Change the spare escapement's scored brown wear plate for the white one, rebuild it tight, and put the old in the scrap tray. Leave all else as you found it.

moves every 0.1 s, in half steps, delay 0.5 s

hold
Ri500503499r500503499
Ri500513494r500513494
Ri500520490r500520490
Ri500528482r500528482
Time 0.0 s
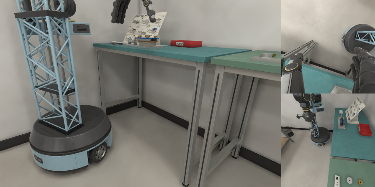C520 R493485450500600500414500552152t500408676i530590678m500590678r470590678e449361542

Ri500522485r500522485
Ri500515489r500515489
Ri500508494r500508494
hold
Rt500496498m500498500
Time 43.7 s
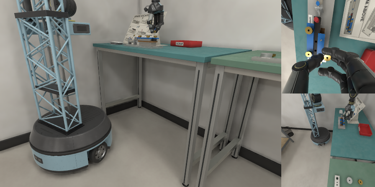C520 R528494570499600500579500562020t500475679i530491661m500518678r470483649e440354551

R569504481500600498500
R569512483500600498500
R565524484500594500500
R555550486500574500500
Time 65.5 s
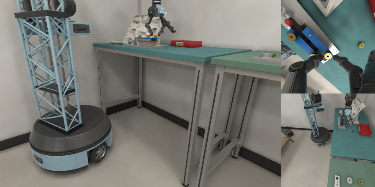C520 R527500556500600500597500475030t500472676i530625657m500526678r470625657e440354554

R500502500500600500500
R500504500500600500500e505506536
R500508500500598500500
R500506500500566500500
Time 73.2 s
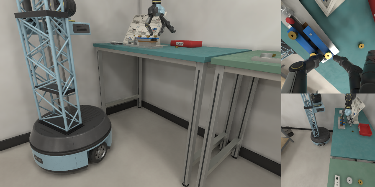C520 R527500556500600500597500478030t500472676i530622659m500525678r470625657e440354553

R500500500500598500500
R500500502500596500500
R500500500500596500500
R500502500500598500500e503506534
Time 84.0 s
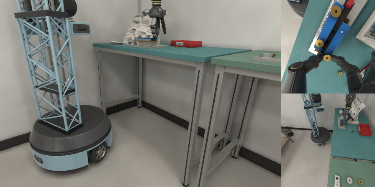C520 R527502557500600500527500596022t500474675i530626655m500518679r470626656e442358534

R488502492500500502500t500501500
Rt500502500
Rt500503500
R492500496t500504500
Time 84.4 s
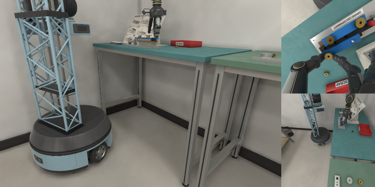C520 R528502556501600500489500599024t500477676i530626655m500524680r470626656e443359530

R498500500
R500498500t500504499
R498498500t500505498
R498496500t500505497m500487495
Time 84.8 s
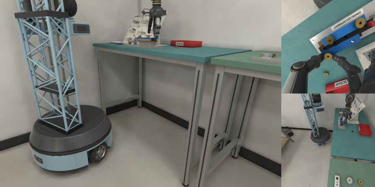C520 R528502557502600501489499599023t500476676i530626655m500523680r470626656e442359530

R498494498t500506496m500486494
R498492498t500507496m500485494
R498490498t500507496
R500488498t500507497
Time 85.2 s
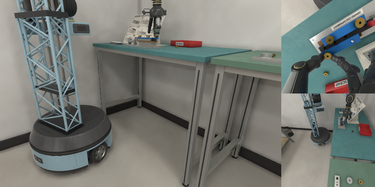C520 R528502557501600500489500599018t500477677i530626655m500518678r470626656e443359530

R500484500t500507498
R500484500
R500484500
R500488500
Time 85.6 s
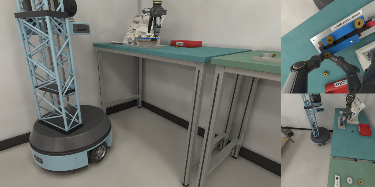C520 R528501557500600500488500599015t500477675i530626655m500515677r470626656e443359530

R500492500
R500496502
hold
R500498500
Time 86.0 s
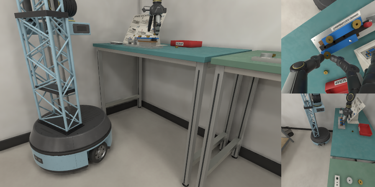C520 R528498557500600500489500599015t500477675i530626655m500514677r470626656e441358530

hold
hold
R504492504500510500500
R510486508500524500500
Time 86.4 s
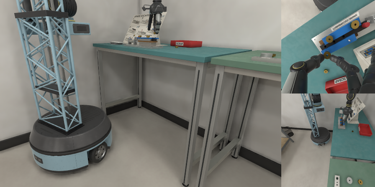C520 R528496557500600500489500599015t500477675i530626655m500514677r470626656e440357531

R519488515500552500500
R523496521500578502500
R527500523500592502500e520506541
R527500523500594500500e518506541
R527498521500594498500e516506543
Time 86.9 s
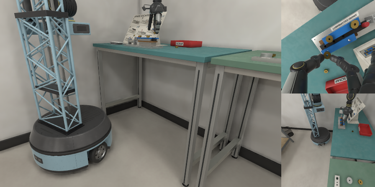C520 R529495557500600500494500600015t500477675i530626655m500514677r470626656e440356532

R527500523500594500500e516506545
R527500523500594500500e518508545
R527500521500594500500
R527500523500592500500
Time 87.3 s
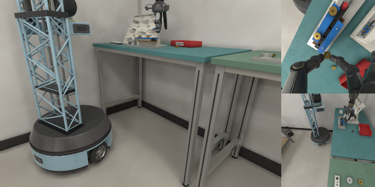C520 R534494561499600500548500588015t500477675i530626655m500514677r470626656e444357540

R527502523500592500500
R527506521498594500500
R525510521498594498500
R523512521500594498500e516516541
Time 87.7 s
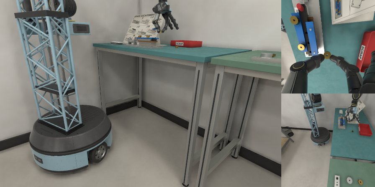C520 R539495565499600500589500545015t500477675i530626655m500514677r470626656e447359547

R523518519500594498500e519518537
R519524515500592500500e520520541
R517536515500572500500
R514552513500544498500
